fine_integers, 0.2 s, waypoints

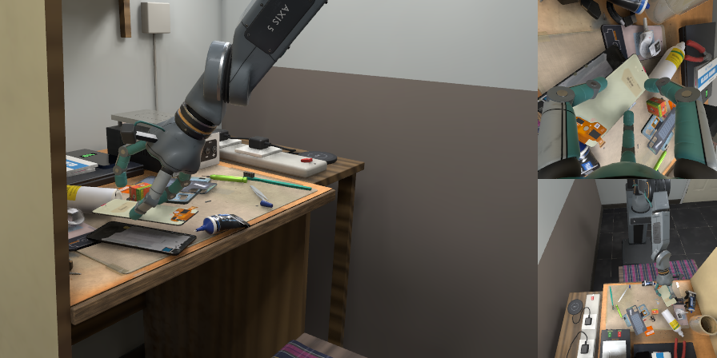R 810 97 63, 57 21 -79, 66 -69 30, 62, tips 0 -40 147, 31 18 146, -35 23 147. Camera 166 614 341, 57 -76 -29, -79 -61 3
80961,9695,6282,26605,12151,9933,6223,0,-4039,14650,3062,1780,14579,-3473,2278,14696

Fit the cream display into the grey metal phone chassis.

80092,12273,4563,26512,12172,10262,4783,0,-3697,14625,3109,1820,14597,-3162,1810,14639
